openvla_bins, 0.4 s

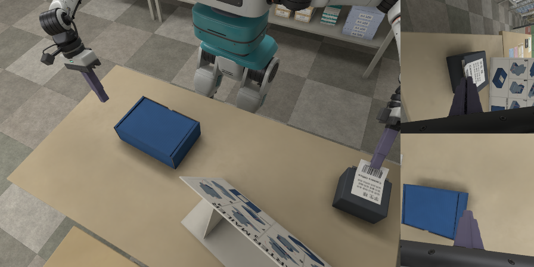R -324 -121 900, 27 71 65, -79 -22 58, 0. L 509 89 778, -32 93 17, -34 6 -94, 2. Base. Camera 823, -6 -55 -83

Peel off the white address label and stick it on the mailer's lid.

128 128 128 128 128 128 1 127 127 125 128 128 128 0 128 128 128
